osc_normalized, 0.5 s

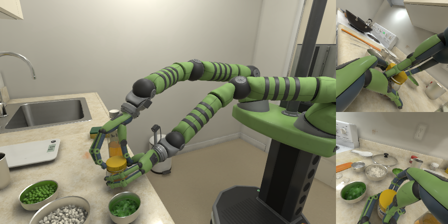R 913 30 69, 9 35 -93, 100 -2 9, 66, tips 10 -4 144, 23 78 144, 5 76 144. L 925 15 21, 91 -29 -31, -34 -93 -13, 64, tips 15 -3 147, 24 -81 145, 7 -82 145. Camera 1000 531 408, -44 -83 -34, -89 46 2

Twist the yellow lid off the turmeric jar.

[-0.001, 0.006, 0.005, -0.013, 0.003, -0.056, -0.46, 0.035, -0.056, -0.016, 0.000, 0.060, 0.000, 0.000, 0.067, 0.001, 0.000, 0.000, 0.000, 0.000, 0.000, 0.000, 0.17, 0.000, 0.000, 0.000, 0.000, 0.000, 0.000, 0.000, 0.000, 0.000]
